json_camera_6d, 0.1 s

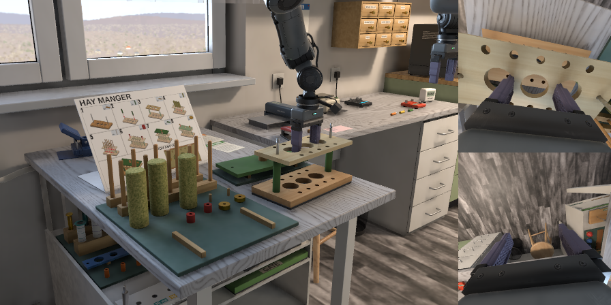R 759 -265 1525, 0 95 30, -82 18 -55, 94. L 227 -14 1272, 0 95 31, -74 21 -64, 73. Base. Camera 1253, 0 -95 -30
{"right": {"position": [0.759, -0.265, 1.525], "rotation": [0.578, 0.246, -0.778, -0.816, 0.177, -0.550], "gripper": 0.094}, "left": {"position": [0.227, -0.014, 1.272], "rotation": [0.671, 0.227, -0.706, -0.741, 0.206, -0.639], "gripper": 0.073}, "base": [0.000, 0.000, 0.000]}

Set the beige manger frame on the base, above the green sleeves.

{"right": {"position": [0.759, -0.265, 1.525], "rotation": [0.578, 0.246, -0.778, -0.816, 0.177, -0.550], "gripper": 0.094}, "left": {"position": [0.227, -0.014, 1.272], "rotation": [0.672, 0.227, -0.706, -0.741, 0.207, -0.639], "gripper": 0.088}, "base": [0.000, 0.000, 0.000]}
